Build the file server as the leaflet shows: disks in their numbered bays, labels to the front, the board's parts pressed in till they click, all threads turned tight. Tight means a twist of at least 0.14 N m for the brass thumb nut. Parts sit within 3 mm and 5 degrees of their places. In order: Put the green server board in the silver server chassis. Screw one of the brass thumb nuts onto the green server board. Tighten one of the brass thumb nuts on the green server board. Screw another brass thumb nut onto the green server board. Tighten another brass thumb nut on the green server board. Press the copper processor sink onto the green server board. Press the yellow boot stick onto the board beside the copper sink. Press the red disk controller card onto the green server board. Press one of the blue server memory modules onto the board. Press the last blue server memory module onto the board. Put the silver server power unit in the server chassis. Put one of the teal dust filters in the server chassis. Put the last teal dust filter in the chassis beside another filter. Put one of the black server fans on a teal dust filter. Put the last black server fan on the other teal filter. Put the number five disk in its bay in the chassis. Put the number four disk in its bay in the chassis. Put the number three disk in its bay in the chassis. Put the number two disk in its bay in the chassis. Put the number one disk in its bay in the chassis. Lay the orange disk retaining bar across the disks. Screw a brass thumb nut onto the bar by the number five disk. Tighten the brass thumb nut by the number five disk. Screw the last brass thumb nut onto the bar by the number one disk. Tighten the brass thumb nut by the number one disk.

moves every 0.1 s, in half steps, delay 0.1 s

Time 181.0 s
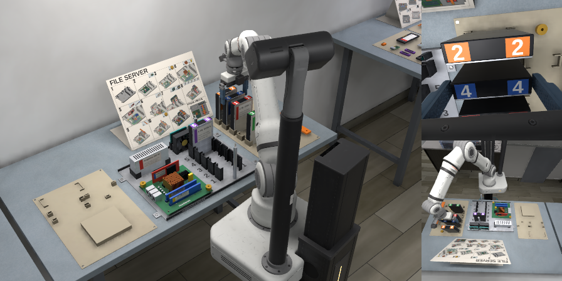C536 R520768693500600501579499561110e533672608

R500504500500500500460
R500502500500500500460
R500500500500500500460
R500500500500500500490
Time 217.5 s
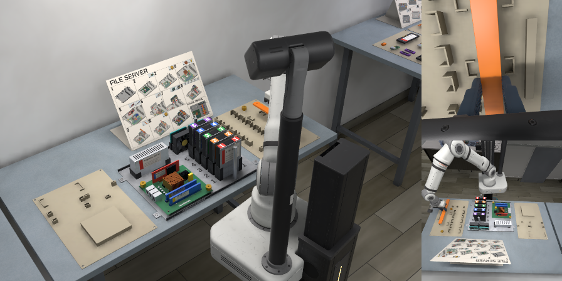C536 R563784683500600501579499562027e553671607

R423462431
R425462432
R425462432
R423460431
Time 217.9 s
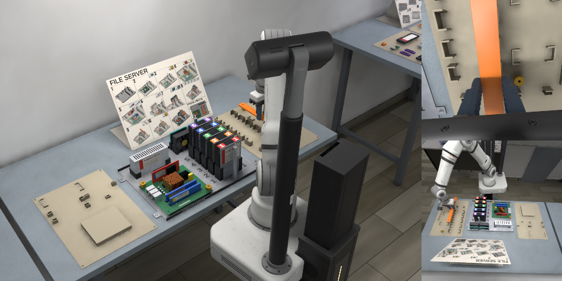C536 R546776669500600501579499562027e545660594

R423460431
R425462432
R425462432
R425462432
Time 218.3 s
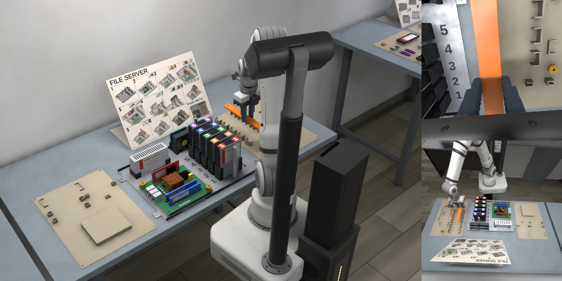C536 R529768654500600501579499562027e539653580

R423464431
R423466431
R425470434
R428474437
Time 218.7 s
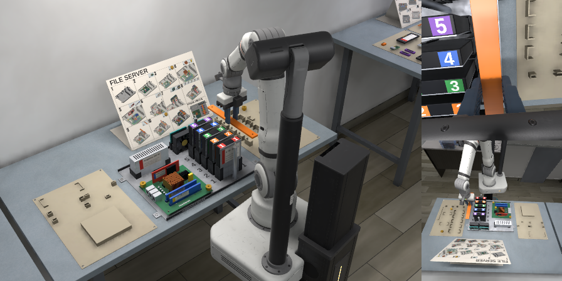C536 R513760639500600501579499562027e535648566

R439480447
R454488460
R474498477
R488504490
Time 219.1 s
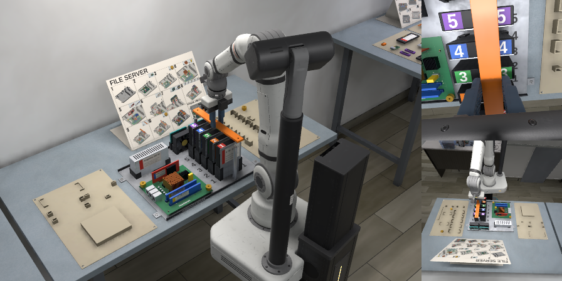C536 R499756628500600501579499562027e535646558

R496504499
hold
hold
hold
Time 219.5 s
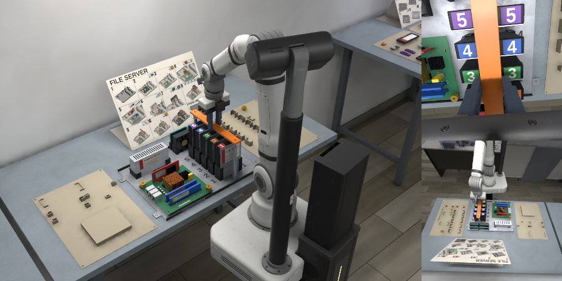C536 R498757627500600501579500562027e534646558

hold
R500504500
R500508500
R500510500
R502510501
R502512501
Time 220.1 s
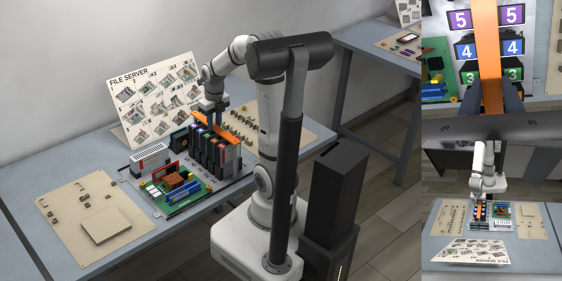C536 R498758627500600501579500562027e534646558

R500512500
R500510500
R500510500
R500510500
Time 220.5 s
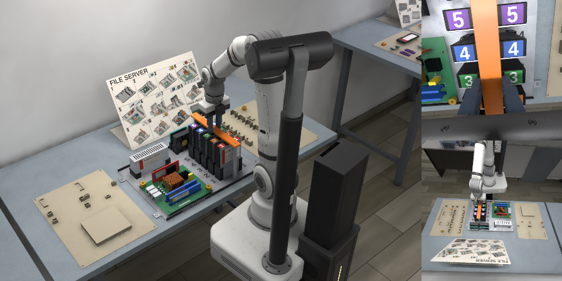C536 R498761627500600501579500562027e533647560

R500510500
hold
hold
hold
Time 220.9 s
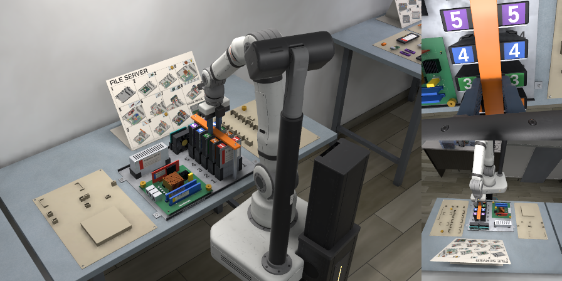C536 R498763627500600501579500562027e532647561

hold
R501502498500500500511
hold
R500500500
hold
R501488503500500500496
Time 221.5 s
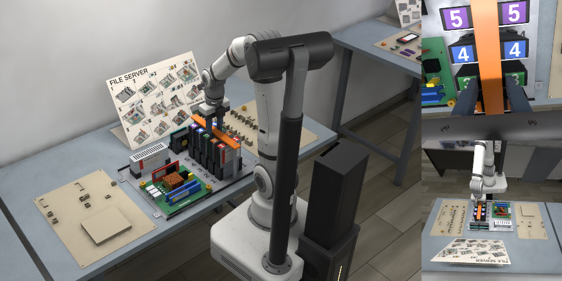C536 R498763626500600501579500562038e532647561

R504468508
R509466526500490500500
R519482552500476500500
R526502576500466500500
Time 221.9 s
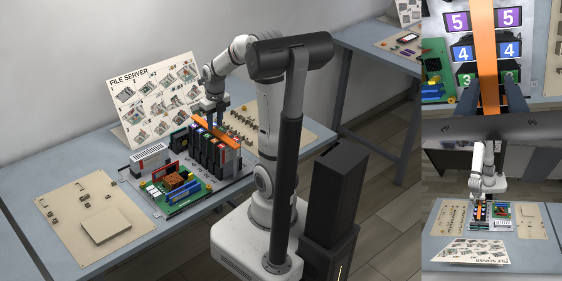C536 R499758629500600501577500564034e534647560

R531510588500462500500
R532514590500462500500
R532520590503464499500
R532526590503464499500
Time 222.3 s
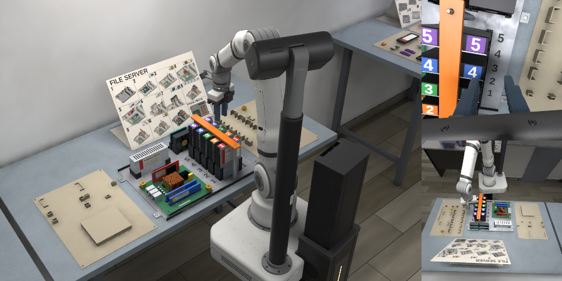C536 R505759646499600500557500582034e532650572

R531530588500462500500
R531534588500460500500
R533536588502462501500
R532536590502462501500
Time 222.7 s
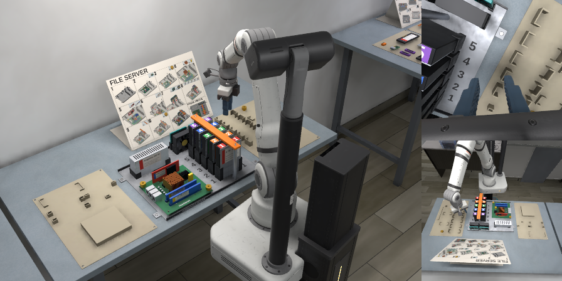C536 R512766665500600500532500595034e532658588

R532536590503462499500
R532536590503462499500
R532536590500462500500
R532536590500462500500
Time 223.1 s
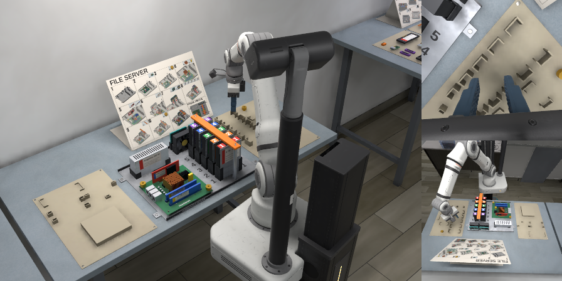C536 R520774685500600501504499600034e533669604

R532538590502462501500
R532536590502462501500
R532536590503462499500
R529534581503464499500
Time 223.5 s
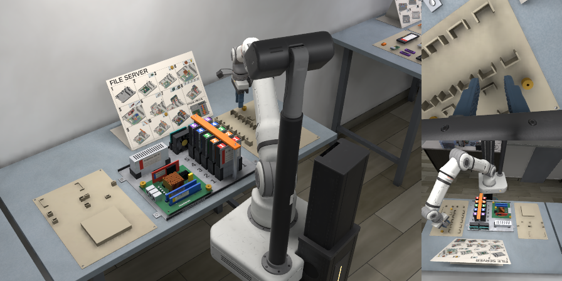C536 R527781704500600500476500597034e535685619

R523526566502470501500
R518518550502480501500
R511512531500488500500
R506506514500494500500
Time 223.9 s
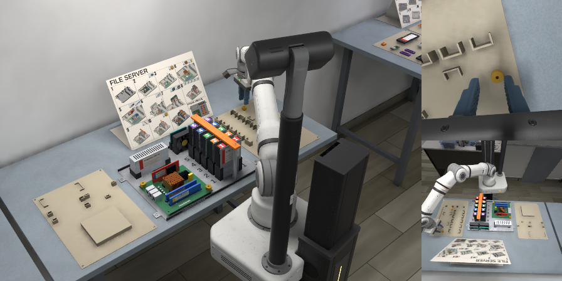C536 R532788719500600501455499589034e538702629

hold
hold
hold
R497518501
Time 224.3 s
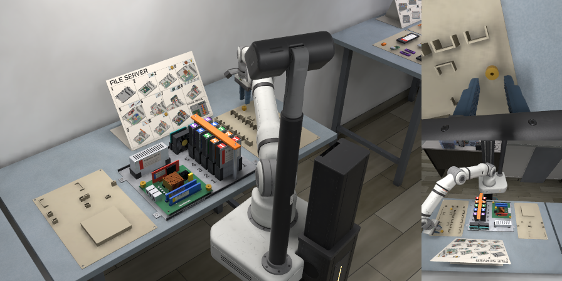C536 R533788720500600500453500588034e538705631

R498538499
R500544500
R500536500
R500522500
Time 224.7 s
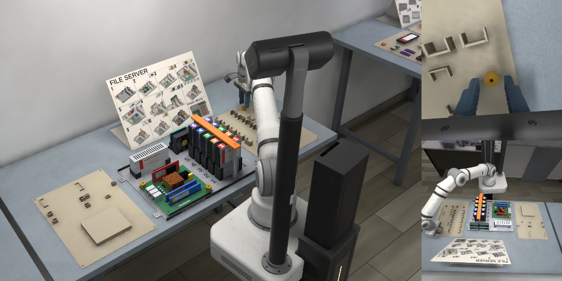C536 R533795721500600500453500588034e538707632

R501510498500500500466
R500504500
hold
hold
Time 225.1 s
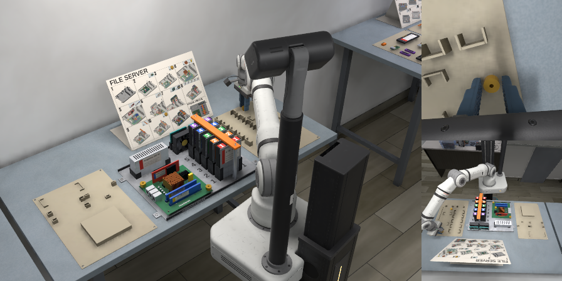C536 R533798721500600501453499588023e538709632

hold
hold
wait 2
R496482494500498500500
R490462486500494500500
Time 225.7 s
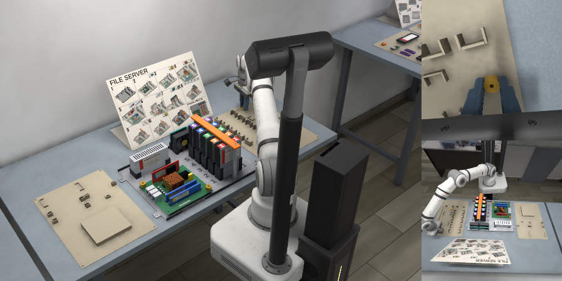C536 R533798721500600500453500588020e538709632

R477452465500484500500
R463454446500472500500
R451456436500464500500
R449456431500462500500
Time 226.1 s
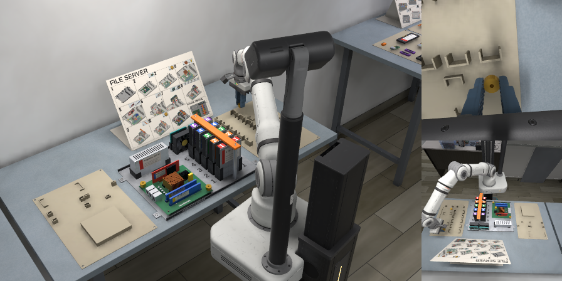C536 R527788712500600501440499580020e536697627

R449456429500462500500
R447456429500462500500
R447456429498464499500
R449456429498464499500
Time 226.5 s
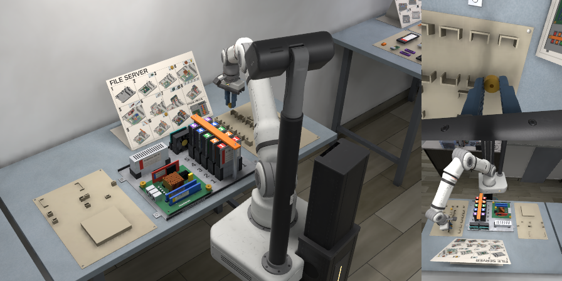C536 R515779697500600502420499560020e530681615

R449456429498462499500
R447456429499462502500
R447458429499462502500
R449458429500464500500
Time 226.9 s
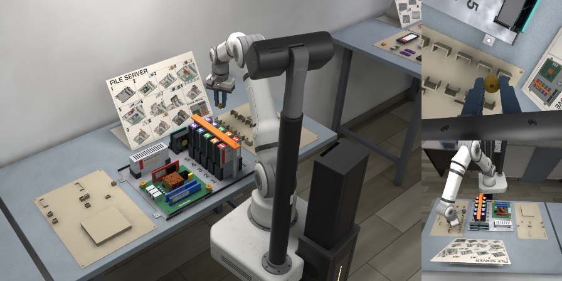C536 R504770682500600501406499535020e526669603

R449456429498464499500
R449456429498462499500
R449458431500462500500
R450460432499464502500
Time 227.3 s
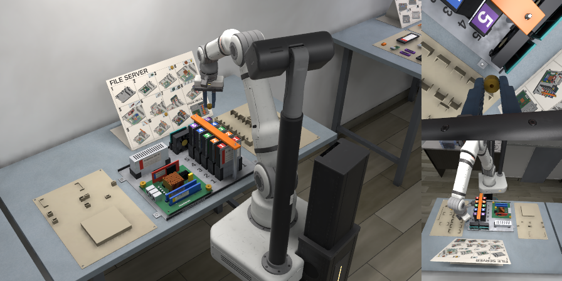C536 R492761667500600501400500507020e524661591

R455464437497466501500
R459470443498470499500
R465484453500476500500
R472496464500482500500
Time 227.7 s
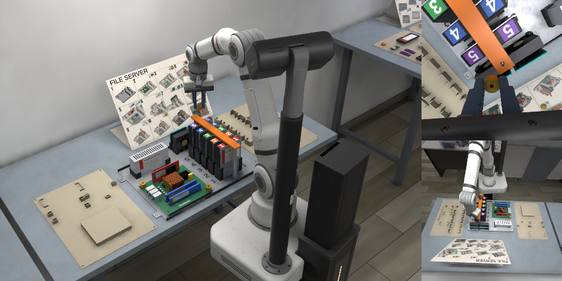C536 R482754654500600501401500483020e522655580

R485506481500490500500
R494510494500496500500
R499508497
hold
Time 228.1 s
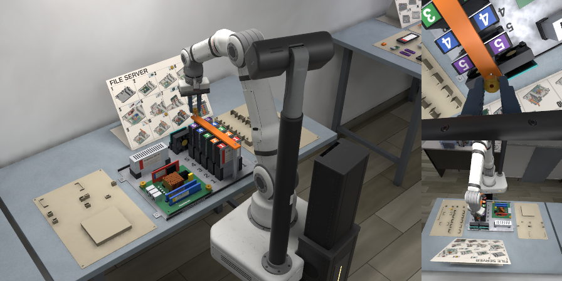C536 R479755650500600501403500477020e521654577

hold
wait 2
R500506500
R502512501
R502514501
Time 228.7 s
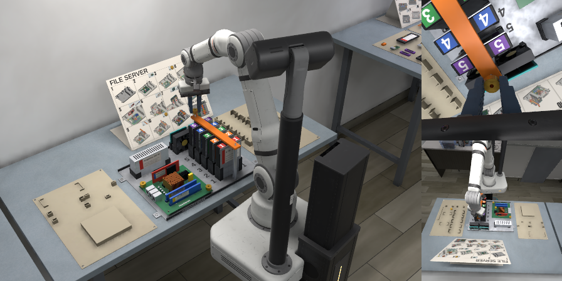C536 R479756650500600501403500477020e521655578

R500512500500508500500
R500508500500544500500
R500504500500584500500
R500502500500606500500
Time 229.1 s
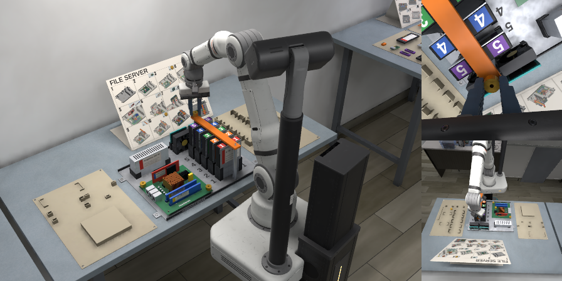C536 R480758650500600501400500490020e521655579

R500502500500610500500
R500502500500610500500
R500502500500610500500
R500502500500610500500
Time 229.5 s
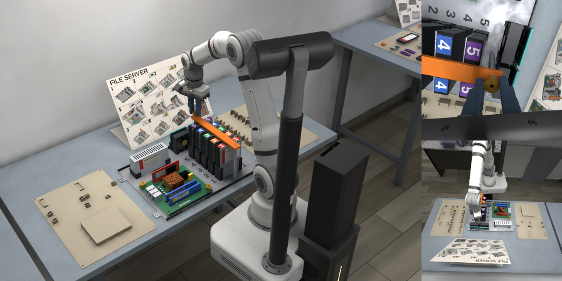C536 R480758650500600501423500564020e521655579

R500502500500610500500
R500502500502610501500
R500502500500610500500
R500502500500610500500
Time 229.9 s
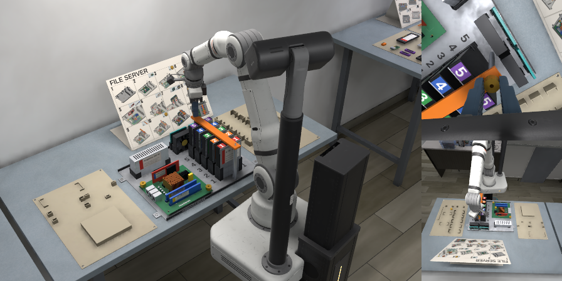C536 R480758650500600501494499600020e521655579

R500502500500610500500
R500500500500610500500
R500500500500610500500
R500500500500610500500
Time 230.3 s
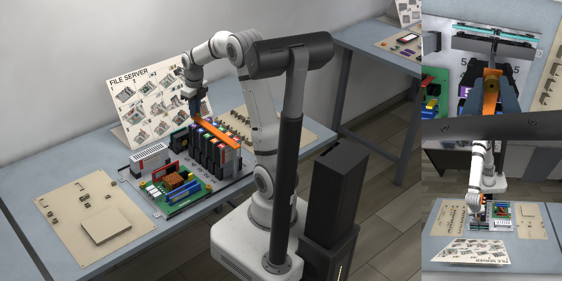C536 R480758650500600501569500572020e521655579

R500500500500610500500
R500500500500608500500
R500500500500608500500
R500500500500610500500
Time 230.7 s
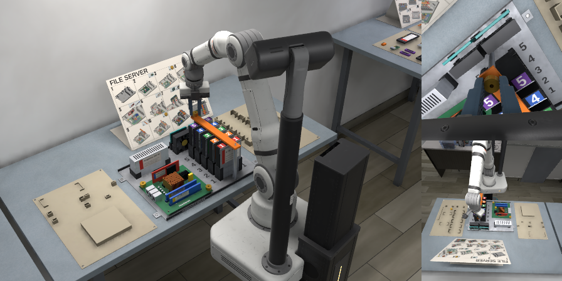C536 R480758650500600501600500500020e521655579

R500500500500610500500
R500500500500610500500
R500500500500610500500
R500500500500610500500
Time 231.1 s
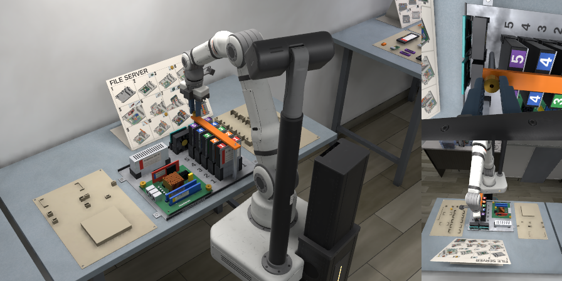C536 R480758650500600501569501427020e521655579

R500500500500610500500
R500500500500610500500
R500500500500610500500
R500500500500610500500
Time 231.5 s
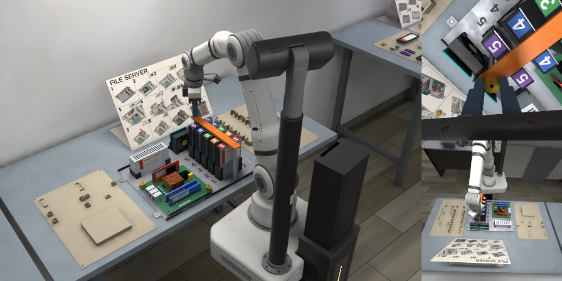C536 R480758650500600501494501400020e521655578

R500500500500602500500
R500500500500564500500
R500500500500524500500
hold
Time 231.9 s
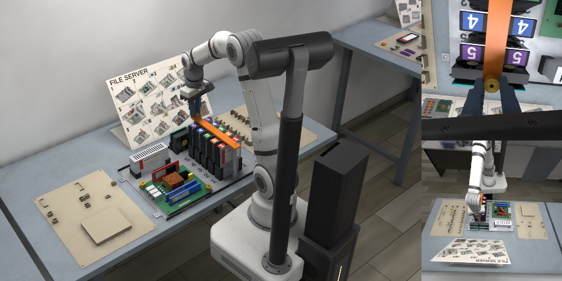C536 R480758650500600501433501426020e521655579

hold
R500500500500454500510
R500500500500408500508
R500500500500392500500
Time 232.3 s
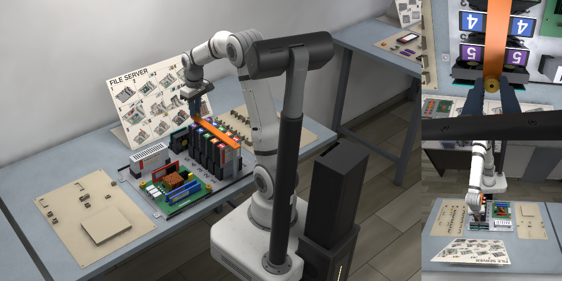C536 R480758650500600501441501419020e521655579

R500500500500390500500
R500500500500390500500
R500500500500390500500
R500500500500390500500
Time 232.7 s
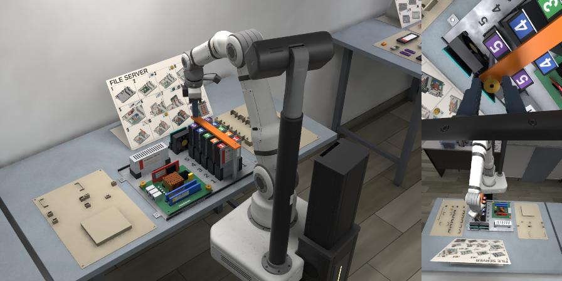C536 R480758650500600501518501402028e521655579

R500500500500390500500
R500500500500390500500
R500500500500390500500
R500500500500390500500
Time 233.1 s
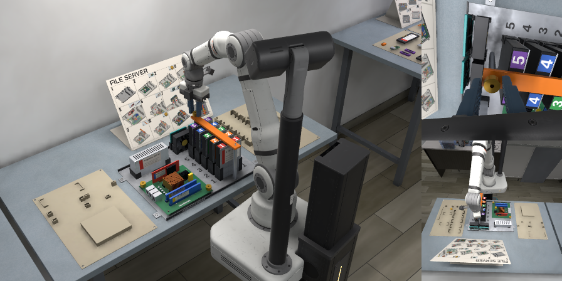C536 R479758650499600501584501446028e521655579

R500498500500390500500
R500498500501390498500
R500500500501390498500
R501500498500390500500
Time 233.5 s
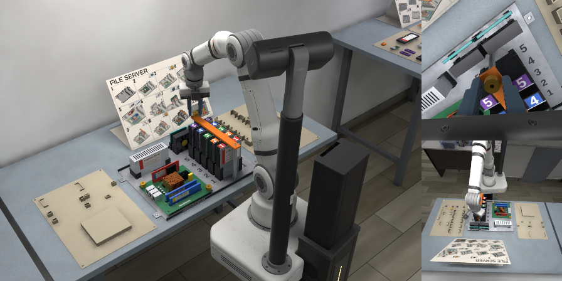C536 R479758650500600501597500524028e521655579

R502500501500390500500
R502500501500390500500
R500500500500388500500
R500500500500390500500
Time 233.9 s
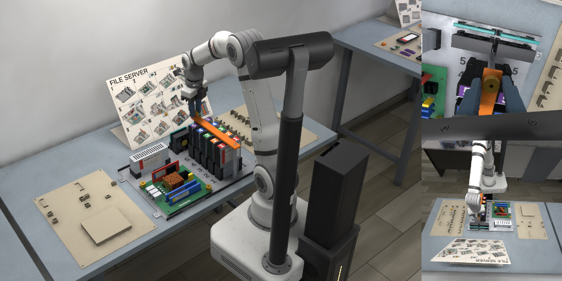C536 R480758650500600501549499587028e521655579

R500498500500390500500
R500498500500390500500
R500500500500390500500
R501500498500390500500
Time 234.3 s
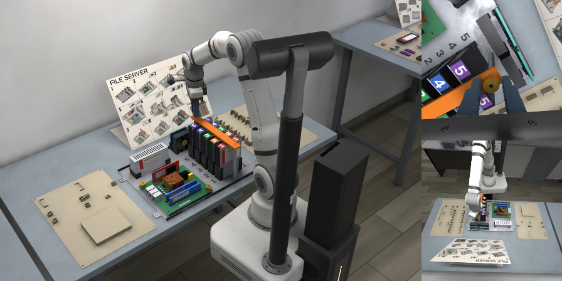C536 R480758650499600501469499595028e521655579

R501500498500390500500
R500500500500390500500
R500500500500390500500
R500500500500390500500
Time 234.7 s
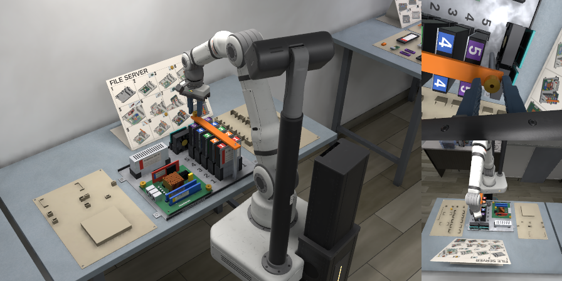C536 R480758650500600500410500543028e521655579

R500498500500404500489
R500498500502480501500
R500500500502562501500
R500500500500602500500
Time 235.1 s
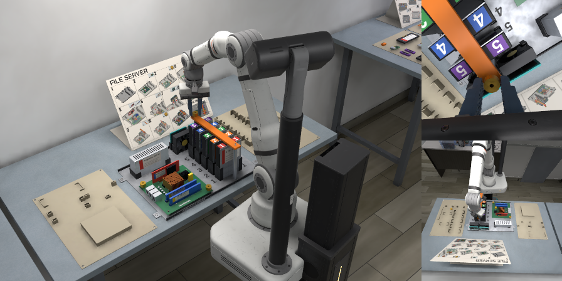C536 R480758650500600501401500489020e521655579

R500500500500610500500
R500500500500610500500
R500500500500610500500
R500500500500612500500
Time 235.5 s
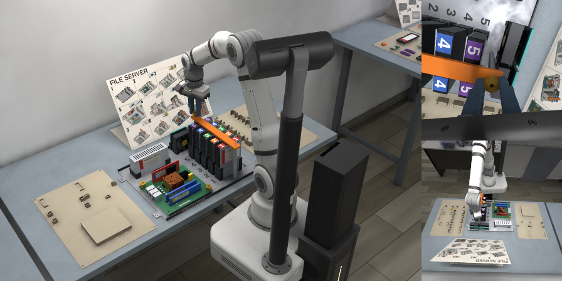C536 R480758650500600501422499562020e521655579

R500500500500612500500
R500500500500610500500
R500500500500610500500
R500500500500610500500
